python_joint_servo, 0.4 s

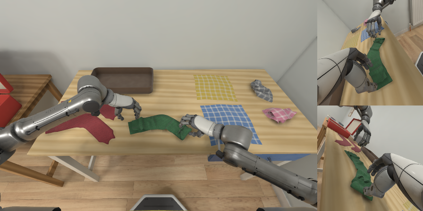R joints 4 55 -45 131 22 -24 18, 466 -138 877, 29 37 -88, 55 69 47, 45, tips 14 20 134, 25 81 135, 6 81 135, -12 81 131. L joints 32 53 -42 128 68 -67 -7, 507 144 927, 0 1 -100, -29 96 1, 52, tips 13 -17 134, 25 -85 136, 7 -85 135, -12 -85 131. Torso joints 773. Base. Head 0 50. Camera 131 0 1467, 64 0 -77, 0 -100 0
right.servo_j([0.069, 0.951, -0.790, 2.281, 0.389, -0.426, 0.307])
right.gripper.move(0.045)
right.move_thumb(0.014, 0.020, 0.134)
right.move_index(0.025, 0.081, 0.135)
right.move_middle(0.006, 0.081, 0.135)
right.move_ring(-0.012, 0.081, 0.131)
left.servo_j([0.563, 0.926, -0.730, 2.242, 1.181, -1.162, -0.125])
left.gripper.move(0.052)
left.move_thumb(0.013, -0.017, 0.134)
left.move_index(0.025, -0.085, 0.136)
left.move_middle(0.007, -0.085, 0.135)
left.move_ring(-0.012, -0.085, 0.131)
torso.move(0.773)
base.move(0.000, 0.000, 0.000)
head.move(0.002, 0.874)

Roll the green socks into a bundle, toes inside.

right.servo_j([0.065, 0.922, -0.809, 2.250, 0.365, -0.471, 0.305])
right.move_thumb(0.014, 0.021, 0.134)
right.move_index(0.025, 0.080, 0.135)
left.move_thumb(0.013, -0.016, 0.134)
left.move_index(0.025, -0.084, 0.135)
left.move_middle(0.006, -0.084, 0.135)
left.move_ring(-0.012, -0.085, 0.132)
base.move(0.000, 0.000, -0.001)
